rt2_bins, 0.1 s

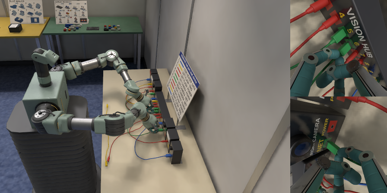R 661 -85 52, 57 9 -82, -82 17 -55, 15, tips 0 28 101, 4 4 143, -11 7 146. L 659 105 49, 62 0 -79, 79 -1 62, 14, tips 0 -28 101, 8 -2 144, -8 -2 144. Base. Camera 397 -1129 1127, 13 79 -60, 99 -13 4

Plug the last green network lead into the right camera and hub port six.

0 130 128 128 128 128 128 253 128 128 128 128 128 128 128 128 128 131 128 128 128 128 128 235 128 128 128 128 128 128 128 128 128 128 128 128
